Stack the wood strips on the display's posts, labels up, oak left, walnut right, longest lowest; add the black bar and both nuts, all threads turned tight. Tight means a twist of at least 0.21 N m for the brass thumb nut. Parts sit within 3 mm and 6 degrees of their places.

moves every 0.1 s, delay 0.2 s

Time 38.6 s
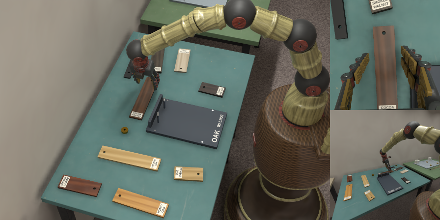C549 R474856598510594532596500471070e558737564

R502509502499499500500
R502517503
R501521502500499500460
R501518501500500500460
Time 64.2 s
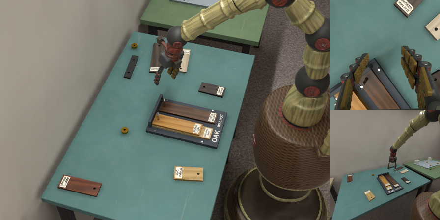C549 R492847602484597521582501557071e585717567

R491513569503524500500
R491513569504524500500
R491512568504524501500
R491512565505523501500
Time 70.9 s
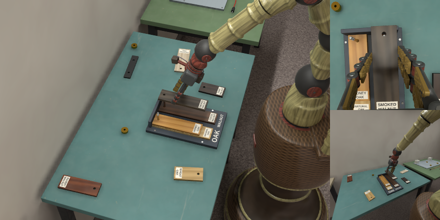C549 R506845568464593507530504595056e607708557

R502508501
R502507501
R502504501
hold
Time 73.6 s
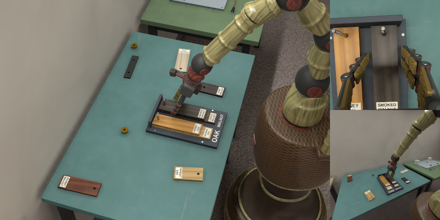C549 R506859568468594510530501595070e597713557

R505481539488518497500
R505486557483526495500
R506492566481531493500
R506497571481534491500
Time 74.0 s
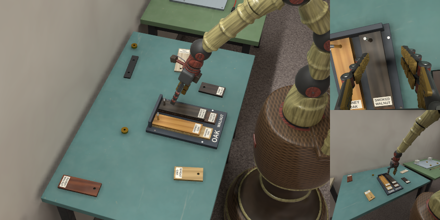C549 R507851582473596502552513585070e599710563

R507500571482535490500
R507501571483535489500
R507501570484535487500
R507502569486534486500
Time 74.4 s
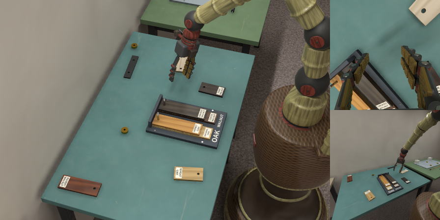C549 R510851611483597485587522544070e591715580

R507505566487533485500
R506510555490528487500
R505513543493521489500
R503513525496513493500
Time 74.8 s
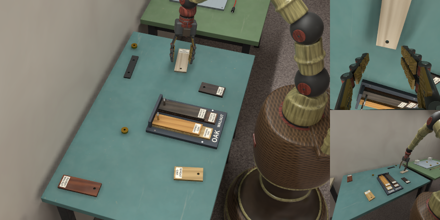C549 R512854638492595471600507497070e582726600

R502511511499507496500
R501506502
hold
hold
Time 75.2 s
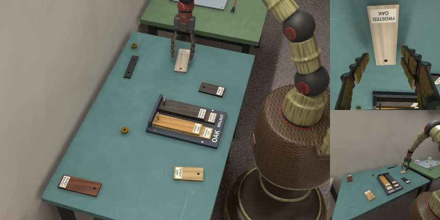C549 R513859645495594468599500484070e579732607

hold
hold
R501498498
hold
hold
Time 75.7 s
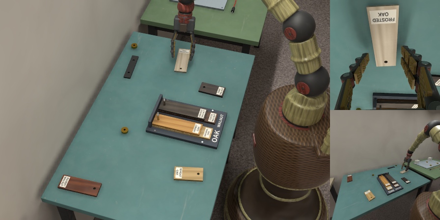C549 R513859645495595468599500484070e579732607

R501498498
hold
hold
R502506500
R502513500500500500460
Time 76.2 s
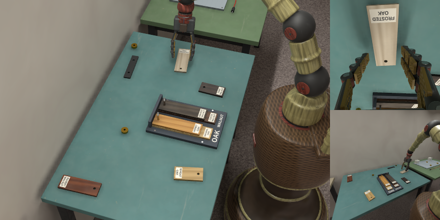C549 R513859645495595468599500484070e579732607

R502516500500500500460
R500512500500500501460
R501506499
R501501499500500500460
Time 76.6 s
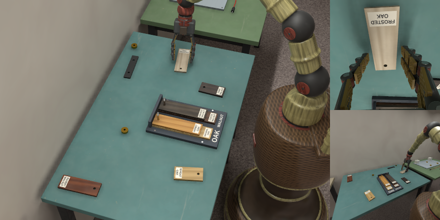C549 R513865645495595468599500484068e577735609

R501499499500500500460
R501499499500500500490
R501499499500500500490
R501499499500500500490
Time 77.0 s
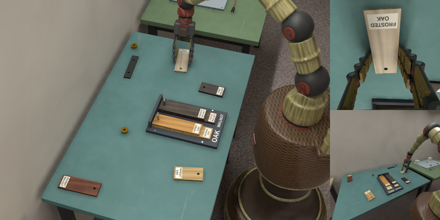C549 R513866645495595468599500484056e577735609

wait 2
R501493498
R500486494500502500500
R497477481500509500500
R494474466500517500500
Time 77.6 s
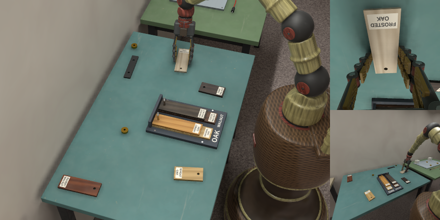C549 R513864645495594468599500483056e578734608

R491473450500524500500
R489475441499529500500
R487478436499532500500
R487481436498533500500
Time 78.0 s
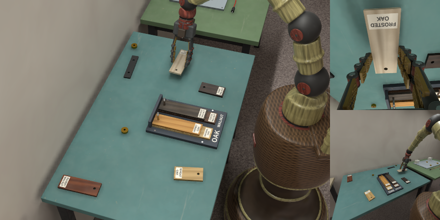C549 R509854626485595472588500453056e584722594

R487481436498533500500
R487481436498533500500
R487481435498533500500
R488482436498532501500
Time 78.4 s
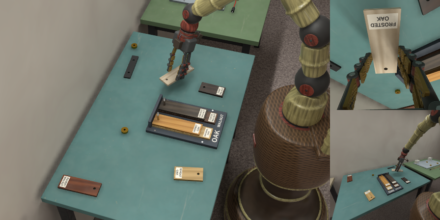C549 R503847600474595481556499417056e593713576

R489483442498529501500
R490485449498526501500
R490487453498524500500
R491490456498523500500
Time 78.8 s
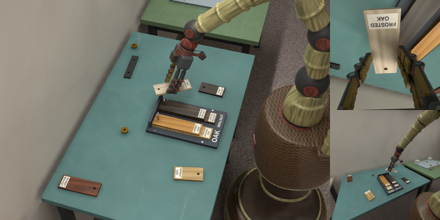C549 R498840576467594493516499401056e599707563

R492492457499522500500
R493498459499521501500
R493506463499520501500
R495512472498516501500e481506487
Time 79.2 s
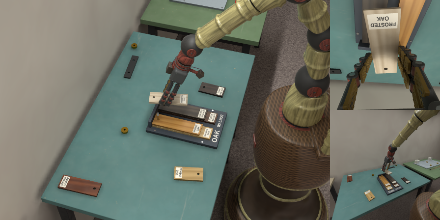C549 R493838558466594504485498401056e599706555

R497513485498509500500e483505492
R500510495e488504497
R502505501499501500500e493503499
Re497501499
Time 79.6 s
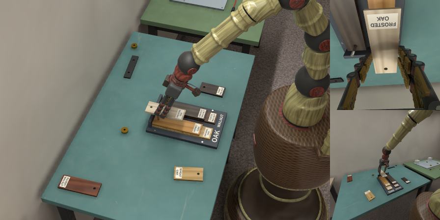C549 R492844550467594508470497405056e594708551

R501497501
hold
hold
hold
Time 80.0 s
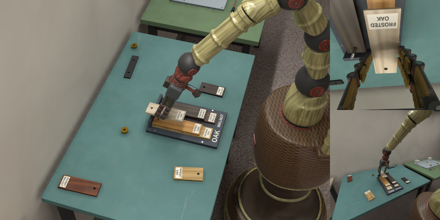C549 R492844550467594507470497405056e594708551

R501498502
R501498503
hold
hold
hold
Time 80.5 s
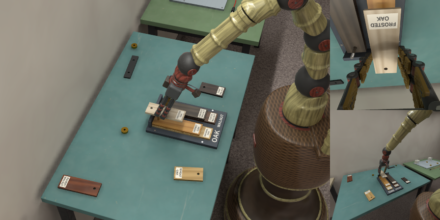C549 R492844550467594507470497405056e593708551

R504499500
R508499499
R512500497
R513500497
R513501497
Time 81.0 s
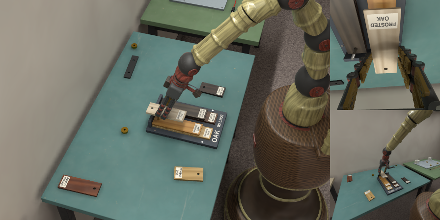C549 R493844550467594507470497405056e595708551

R510500498
R506499499
R504499500
R502501500
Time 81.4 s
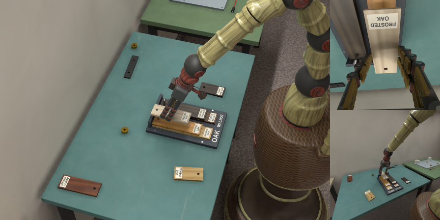C549 R498845548467594508470497405056e598707551

R501502501
R501504501
R501505501
R502507501
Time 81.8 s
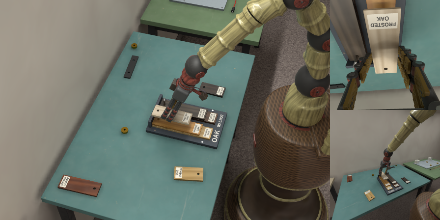C549 R498846548467594507470497405056e597708551

R502507502
R502504502
hold
hold
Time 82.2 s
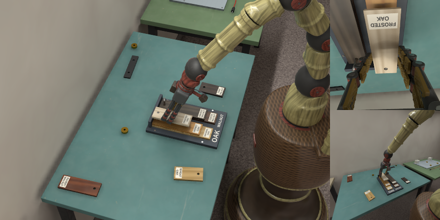C549 R498849548467594507470497405056e595709551

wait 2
R501502501
R501507501
R500513501501500499500
R499515500502500497500
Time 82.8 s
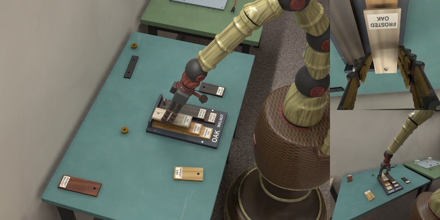C549 R498851548467594507470497405056e594709551

R499513500502501497500
R500508501502500499514
R501502501501500500500
hold
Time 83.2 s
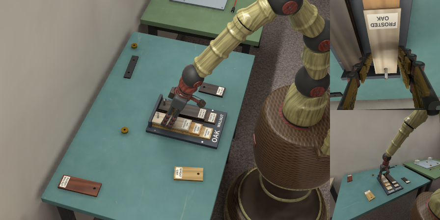C549 R498857548470595510470501405056e589712549

hold
hold
hold
hold
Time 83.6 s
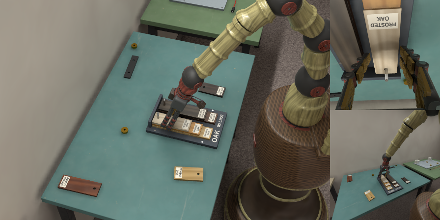C549 R498857548470595510470501405070e588712549

hold
R501491500
R499482499500498500500
R491471492503489499500
R482468484507479498500
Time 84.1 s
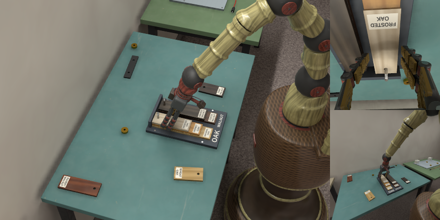C549 R498855548470595510470501405070e590711549

R468475472511466497500
R459488464514456496500
R454500460516451496500
R454506459516450496500
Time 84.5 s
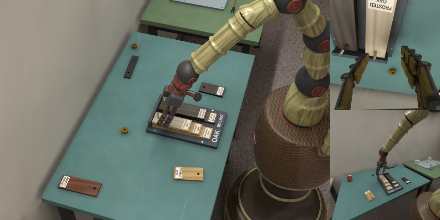C549 R488845539470595510506513401070e586711545

R455508460516449496500
R454507460516449497500
R454508460516449497500
R454508460516450497500
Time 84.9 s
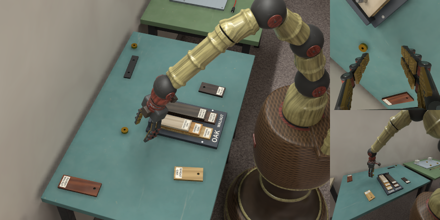C549 R468848522470595510571529435070e570721537

R454509459516450497500
R454509459517450498500
R454508460517449498500
R454508460517449497500
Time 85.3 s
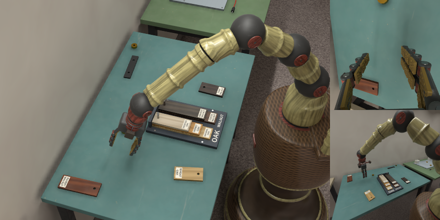C549 R448853505469595510595530506070e555735527

R455508461516450497500
R456508462516452498500
R462506467514458499500
R469505473511466499500
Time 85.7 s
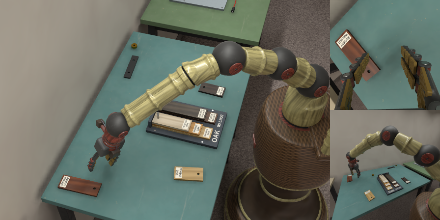C549 R429857488468594510567515573070e542756517

R479502483507476500500
R488500490504485500500
R496498496502493501500
hold
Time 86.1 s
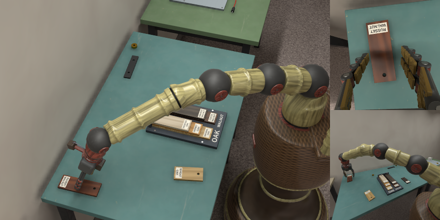C549 R416860478467594509529501596070e535774512

hold
hold
hold
hold
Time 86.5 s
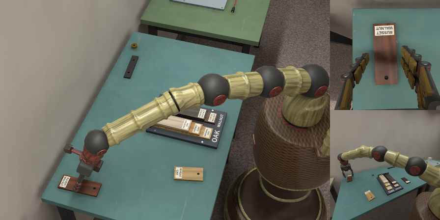C549 R415860477466594509525500597070e535774512

R502498502
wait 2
R502505502
R502511502500500500460
R502515502500500500460
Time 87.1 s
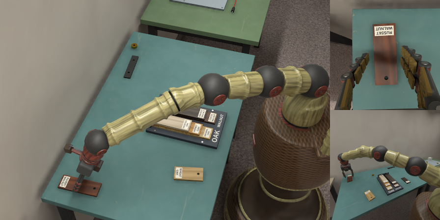C549 R415861477466594509525500597070e535774512

R502511502500500500460
R503505502
R502500502500500500460
R502497501500500501460
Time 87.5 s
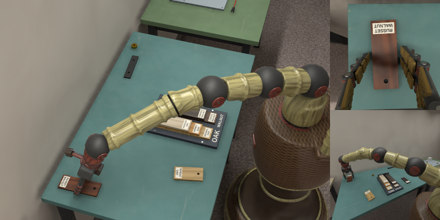C549 R415866478466594509526500597061e534777512

R502498501500500500490
R502498501500499500490
R502498502499500500490
hold
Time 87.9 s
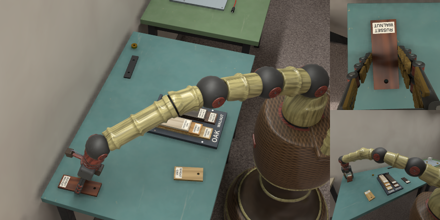C549 R415866477466594509525500597056e534777512

R502498502500500500500
R502498501
hold
hold
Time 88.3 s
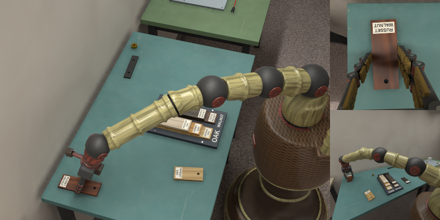C549 R415866478466594509525500597056e534777512

hold
hold
R503497501
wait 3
R502494502
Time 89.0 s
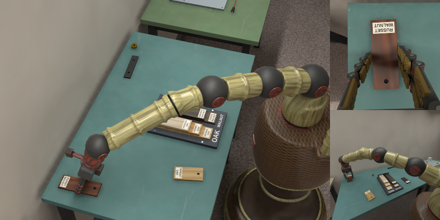C549 R416866477466594509525500597056e535777512

R504489504500502501500
R511485510500509501500
R519484518500518500500
R528483527500528499500
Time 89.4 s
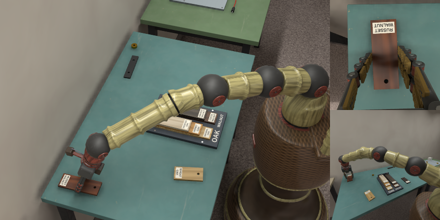C549 R417863479466593511530500595056e536772512

R534482533500535499500
R538483537500539499500
R540484538500540499500
R540484538500541498500
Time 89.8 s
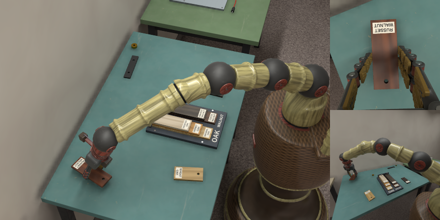C549 R430857491474594524569501572056e541760515

R540484538500541498500
R539484539500541498500
R540484539500541499500
R540484538500542499500
